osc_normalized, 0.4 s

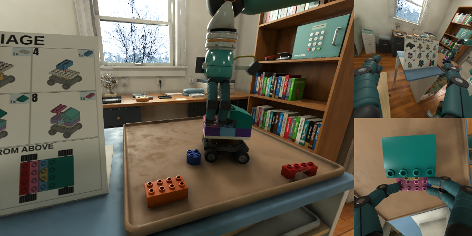R 363 -371 971, 6 1 -100, -64 77 -3, 50, tips 0 -33 131, 12 34 134, -12 34 134. L 420 456 1198, 58 -79 -19, -76 -61 22, 126, tips 0 75 145, 12 -74 147, -12 -74 147. Base. Head -45 17. Camera 173 -65 1082, 67 -68 -29, -71 -70 0

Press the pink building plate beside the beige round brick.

[0.001, 0.001, -0.045, 0.000, 0.000, 0.000, 0.45, 0.000, -0.007, -0.001, 0.000, -0.003, -0.006, 0.000, 0.000, 0.000, 0.000, 0.000, 0.000, 0.000, 0.000, 0.000, -1.00, 0.000, 0.000, 0.000, 0.000, 0.000, 0.000, 0.000, 0.000, 0.000, 0.000, 0.000, 0.000, 0.000, 0.000]
